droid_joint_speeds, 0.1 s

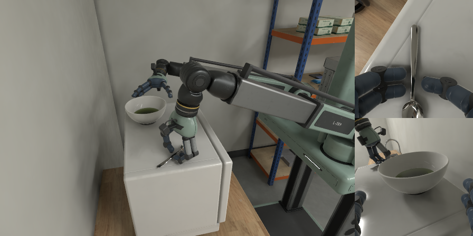R joints 13 102 257 78 -88 17, 769 -95 55, 30 93 -19, 94 -32 -8, 126, tips 0 -75 146, 12 74 147, -12 74 147. L joints 6 114 275 4 -100 117, 740 229 5, 23 -4 -97, 52 -84 15, 17, tips 0 17 129, 12 -17 130, -12 -17 131. Torso joints 704. Camera 815 717 420, -15 -85 -51, -98 19 -3

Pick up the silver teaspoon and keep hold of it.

[0.00, 0.00, 0.001, 0.00, 0.00, 0.00, 0.00, 0.000, 0.000, 0.000, 0.000, 0.000, 0.000, 0.000, 0.000, 0.000, -0.01, -0.02, 0.005, 0.00, 0.02, 0.01, 0.91, 0.000, -0.049, 0.000, 0.000, 0.051, 0.001, 0.000, 0.061, -0.009, 0.000]
